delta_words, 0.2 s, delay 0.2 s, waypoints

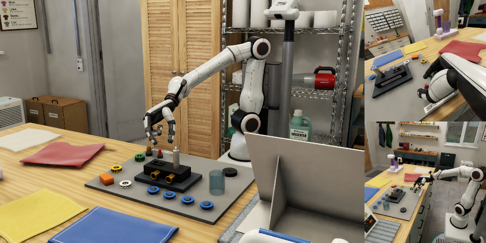R -91 491 1395, 20 70 -69, -96 0 -28, 23, tips 21 35 177, 22 97 178, 9 62 105, -14 57 94, -30 55 85. Base. Camera 578, -1 29 96, 100 2 0

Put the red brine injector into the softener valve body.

R left 12 down 18 near 3 tipaway 1 open 1t500499500i500500500m500501500r500500500l500500500 B500499500
